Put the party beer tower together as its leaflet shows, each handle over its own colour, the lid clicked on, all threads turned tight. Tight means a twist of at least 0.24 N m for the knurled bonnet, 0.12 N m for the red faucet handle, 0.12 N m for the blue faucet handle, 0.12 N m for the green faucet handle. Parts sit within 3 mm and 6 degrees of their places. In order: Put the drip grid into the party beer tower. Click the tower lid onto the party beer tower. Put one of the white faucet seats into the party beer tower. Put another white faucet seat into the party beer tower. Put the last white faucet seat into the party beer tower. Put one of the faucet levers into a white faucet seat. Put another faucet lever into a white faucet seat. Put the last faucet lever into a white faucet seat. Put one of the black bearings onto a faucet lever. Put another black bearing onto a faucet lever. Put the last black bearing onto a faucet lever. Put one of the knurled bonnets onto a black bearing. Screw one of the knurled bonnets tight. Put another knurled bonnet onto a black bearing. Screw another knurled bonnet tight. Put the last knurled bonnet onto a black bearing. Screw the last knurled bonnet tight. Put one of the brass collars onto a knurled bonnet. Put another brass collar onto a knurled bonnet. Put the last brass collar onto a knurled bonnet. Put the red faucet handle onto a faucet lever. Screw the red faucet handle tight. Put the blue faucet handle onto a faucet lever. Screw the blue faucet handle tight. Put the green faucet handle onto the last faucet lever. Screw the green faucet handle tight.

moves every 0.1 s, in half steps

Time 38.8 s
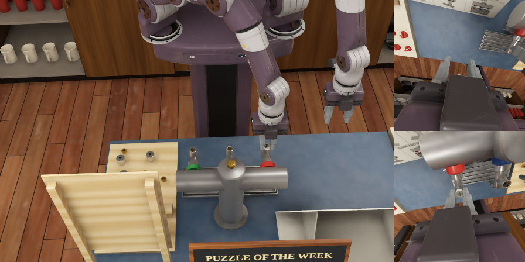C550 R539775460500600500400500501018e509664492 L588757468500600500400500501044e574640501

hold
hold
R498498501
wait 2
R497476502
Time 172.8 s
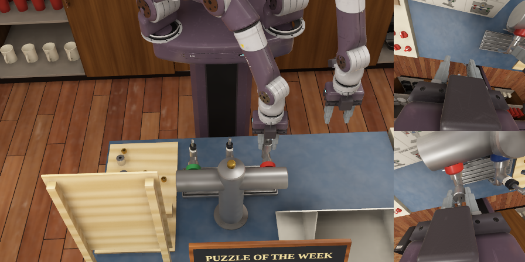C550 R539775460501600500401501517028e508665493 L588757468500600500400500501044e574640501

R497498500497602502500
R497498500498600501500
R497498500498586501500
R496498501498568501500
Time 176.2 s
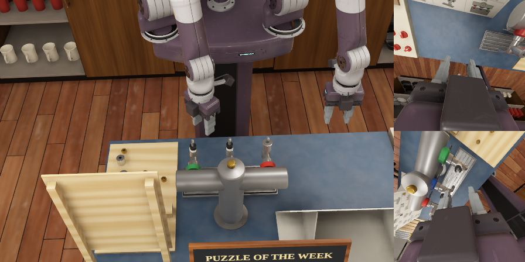C550 R490758466501600500432501573043e477641500 L588757468500600500400500501044e574640501

R389504520500476503500
R391514519500474503500
R394526517501472502500
R398538516501472502500
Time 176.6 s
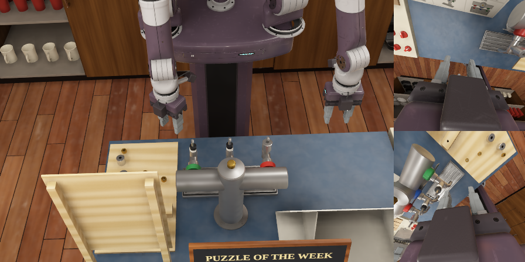C550 R466761470501600500419501559043e464641499 L588757468500600500400500501044e574640501

R404550517500474503500
R411562516500474503500
R420572514500472503500
R429580512498474501500
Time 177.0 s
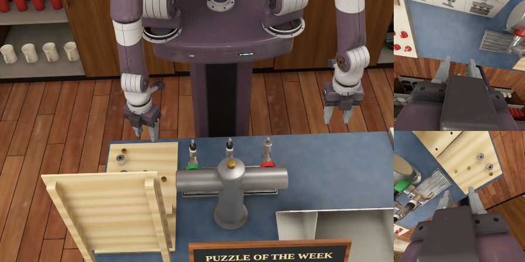C550 R447774472501600500409501541043e451650491 L588757468500600500400500501044e574640501

R436586512498476501500
R437590511500476503500
R439590512498476501500
R441592513498476501500
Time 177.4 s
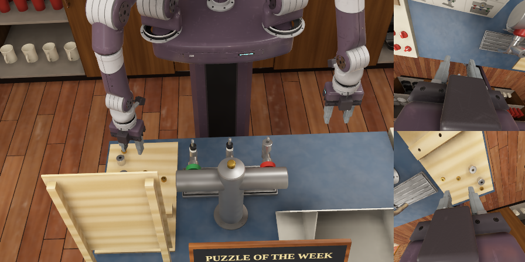C550 R433794474500600501403500524043e437668484 L588757468500600500400500501044e574640501

R446592509497478500500
R452592507497478500500e445590485 Le498500501
R458588505497478500500e453588488
R473570501498480501500
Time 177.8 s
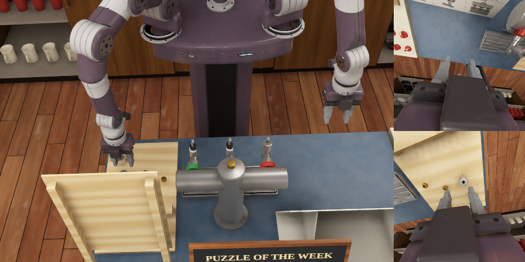C550 R423814476501600500400501508043e425687480 L588757468500600500400500501044e574640501

R488548501498484501500
R496524501
R498508501
hold
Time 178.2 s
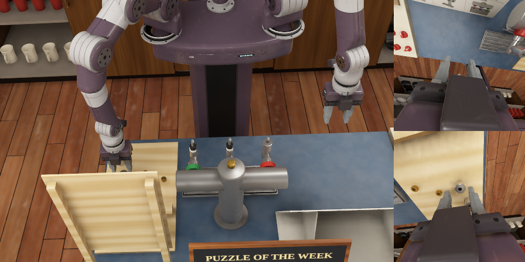C550 R421821476501600500400501501043e423694480 L588757468500600500400500501044e574640502

hold
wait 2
R501498502
hold
R506498501500498500500
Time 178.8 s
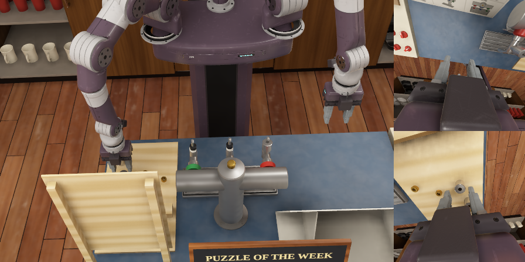C550 R421821476500600500400500501043e424694480 L588757468500600500400500501044e574640502

hold
hold
hold
R500514503
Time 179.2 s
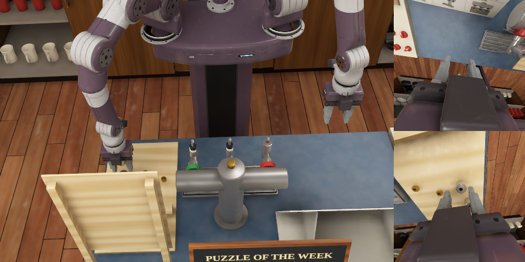C550 R421821476500600500400500500043e424694480 L588757468500600500400500501044e574640502

R498528501
R498532501
R500528500
R501526502
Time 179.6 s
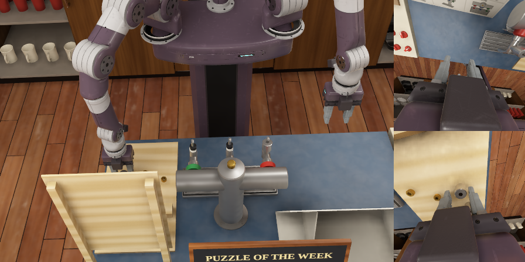C550 R421828475501600500400501500043e424701480 L588757468500600500400500501044e574640502

R501522502
R500512503
hold
hold
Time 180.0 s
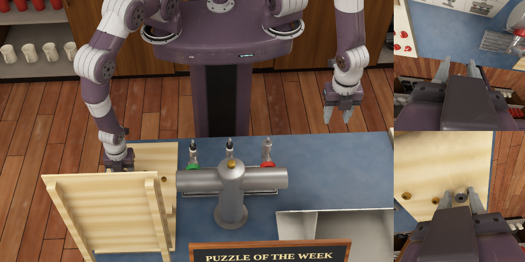C550 R421831476501600500400501500043e424704480 L588757468500600500400500501044e574640502

R500498500
R500500500501500502460
R501498502501500502460
R501498502500500500471
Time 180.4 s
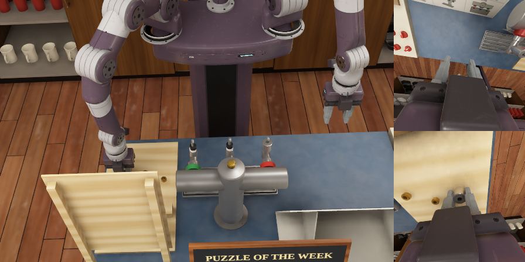C550 R421831476500600500400500500028e424704480 L588757468500600500400500501044e574640502

hold
hold
R501498502
hold
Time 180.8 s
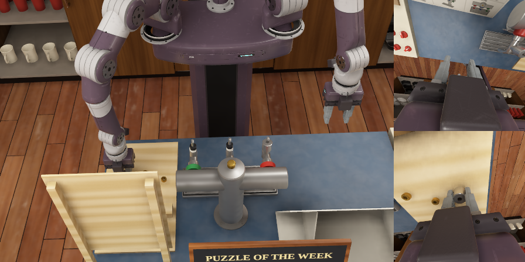C550 R421831476500600500400500500028e424704480 L588757468500600500400500501044e574640502

hold
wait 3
R501474502
R506448501500498500500
R522426498500484500500
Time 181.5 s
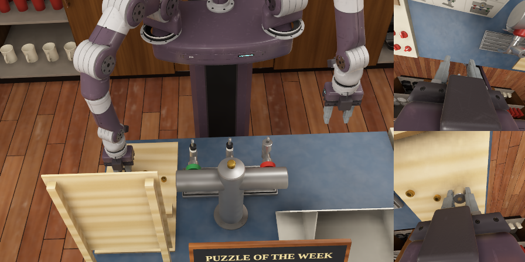C550 R422826475500600500400500500028e425699480 L588757468500600500400500501044e574640502

R539412495500468500500
R553406494500458500500
R563408494502452499500
R568414493502450499500
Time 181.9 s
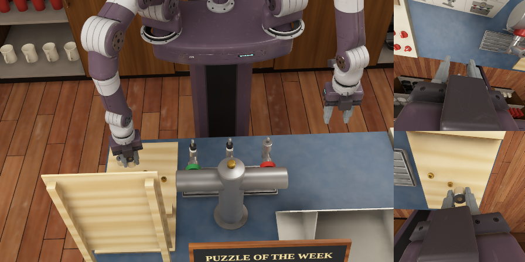C550 R432806473500600499404499471028e435680480 L588757468500600500400500501044e574640502

R569416492502446499500
R569416492502444499500
R569416494502446499500e568422523 Le503496490
R569416494502446499500
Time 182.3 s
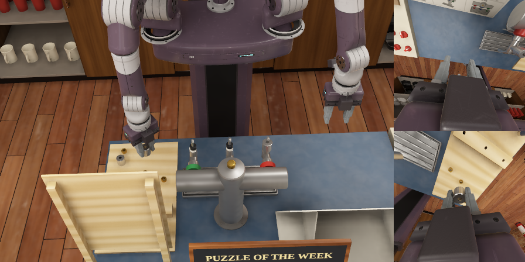C550 R447788470499600499423499436028e451662484 L588757468500600500400500501044e574640501

R572416495502444499500
R573416489502448499500
R574418488502452499500
R577424488502450499500
